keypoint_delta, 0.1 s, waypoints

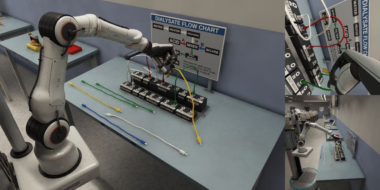R 131 619 1084, 56 76 -33, 52 0 86, 0, tips 25 56 156, 27 74 157, 9 64 89, -14 61 79, -31 59 72. Base. Camera 836, -3 57 82, 100 5 0

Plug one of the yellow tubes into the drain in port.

R535554531546445484544445485t502518490i504483490m500499501r500500500l501500501 B500500500
